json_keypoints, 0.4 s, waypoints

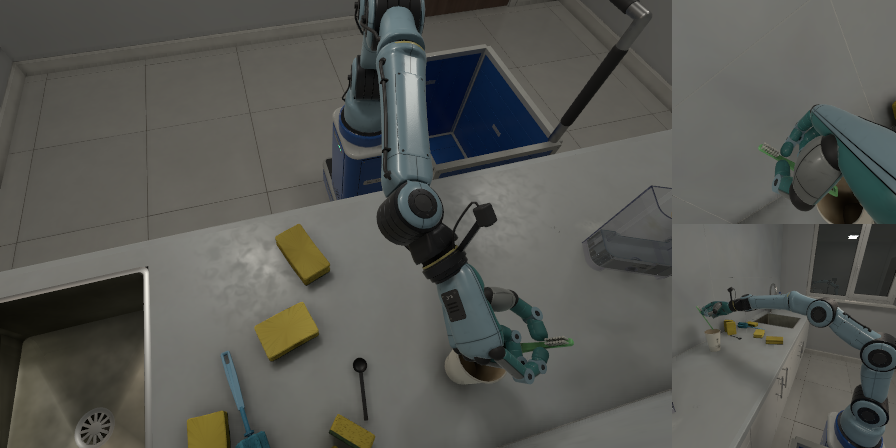R 314 884 235, -81 46 -36, 50 87 -1, 2, tips 20 40 129, 22 65 131, 8 54 75, -12 51 67, -26 49 61. Camera 628 914 756, -15 -49 -86, -97 26 2
{"arm": {"points": [410.6, 828.7, 278.3, 308.0, 874.8, 235.1, 319.0, 894.0, 235.0], "thumb": [20.3, 39.8, 128.6], "index": [21.9, 65.5, 130.5], "middle": [7.9, 54.0, 74.8], "ring": [-12.2, 50.6, 67.3], "little": [-25.9, 49.5, 60.9]}}

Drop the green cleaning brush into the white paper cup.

{"arm": {"points": [413.2, 826.2, 232.4, 311.4, 873.6, 189.0, 321.5, 890.9, 188.8], "thumb": [20.9, 47.7, 125.4], "index": [23.3, 58.5, 126.5], "middle": [7.9, 54.1, 74.9], "ring": [-12.5, 50.9, 67.1], "little": [-25.1, 48.8, 61.3]}}
